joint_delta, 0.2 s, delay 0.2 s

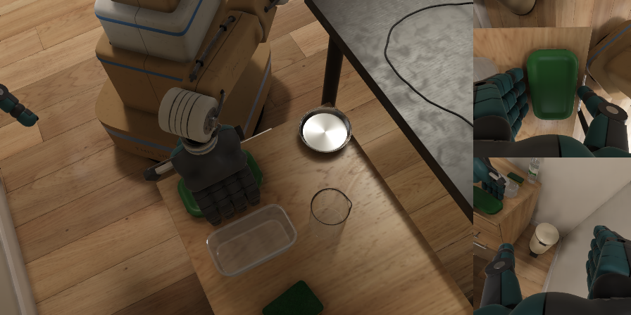R joints 19 -3 104 34 -75 23, 613 -20 236, 56 62 -55, 83 -38 41, 156, tips 0 -96 181, 43 93 184, 14 93 184, -14 93 184, -43 93 184. L joints 19 21 84 19 -103 48, 489 362 33, -5 4 -100, -71 -71 0, 110, tips 0 68 181, 43 -68 184, 14 -68 184, -14 -68 184, -43 -68 184. Torso joints 435. Camera 831 602 934, -39 -22 -89, -33 94 -9

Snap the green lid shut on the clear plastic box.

R500500499500500500500 L500497489495510496503t500503500i500500500m500500500r500500500l500500500
